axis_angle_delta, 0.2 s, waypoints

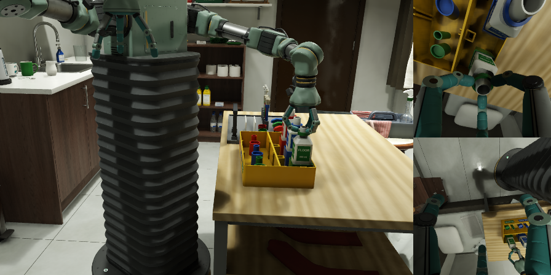R 338 -345 438, 0 0 -100, 0 100 0, 142, tips 0 -82 147, 71 41 147, -71 41 147. L 629 131 174, 4 3 -100, -2 100 3, 33, tips 0 25 132, 20 -12 133, -22 -12 133. Base. Camera 1130 -933 525, -62 72 -31, 75 66 1

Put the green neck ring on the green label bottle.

right position: 0.0 0.0 0.0
left position: 0.1 0.0 -1.4; rotation: -0.16 -0.97 -0.17 0.1; gripper: 1.8; thumb: 0.0 -1.0 -0.6; index: -1.1 0.8 -0.7; middle: 1.3 0.8 -0.8
base: 0.0 0.0 0.0
